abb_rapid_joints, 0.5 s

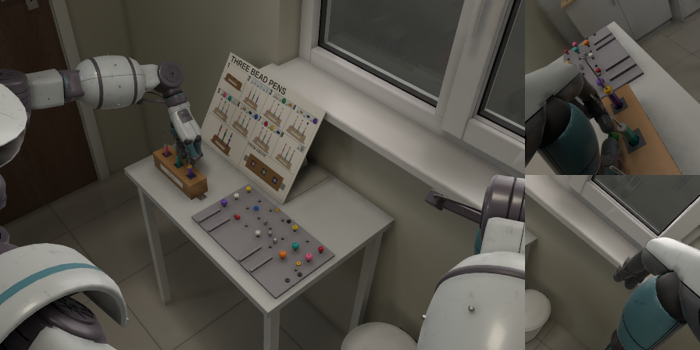R joints 63 103 -20 109 95 -64 16, 594 -582 1175, -1 0 -100, 100 0 -1, 119, tips 21 -14 152, 30 130 154, 6 130 155. L joints 100 46 -84 64 122 -78 -91, 779 308 784, -6 -4 -100, 20 98 -5, 0, tips 24 -43 133, 27 -72 135, 9 -55 84. Torso joints 417. Base. Camera -16 -640 1823, 57 47 -67, 64 -77 0
T_ROB_R: MoveAbsJ [62.6,102.9,-20.0,109.4,95.4,-64.4,16.2], vmax, fine, tool0;
T_ROB_R: g_MoveTo 119.0;
T_ROB_R: Set_thumb [21.3,-13.6,151.9];
T_ROB_R: Set_index [30.0,129.6,153.6];
T_ROB_R: Set_middle [5.7,130.3,154.5];
T_ROB_L: MoveAbsJ [99.6,45.5,-83.9,63.7,122.4,-78.1,-91.4], vmax, fine, tool0;
T_ROB_L: g_MoveTo 0.3;
T_ROB_L: Set_thumb [24.0,-42.9,133.1];
T_ROB_L: Set_index [26.8,-72.4,135.4];
T_ROB_L: Set_middle [8.7,-54.9,84.0];
Set_torso [416.7];
Set_base [0.0,0.0,0.0];

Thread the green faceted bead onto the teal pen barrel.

T_ROB_L: MoveAbsJ [101.6,46.7,-82.5,65.7,121.9,-79.3,-87.0], vmax, fine, tool0;
T_ROB_L: g_MoveTo 0.5;
T_ROB_L: Set_thumb [24.2,-45.4,132.0];
T_ROB_L: Set_index [27.1,-69.8,134.3];
T_ROB_L: Set_middle [8.7,-54.8,84.0];
Set_base [-0.1,0.0,0.0];
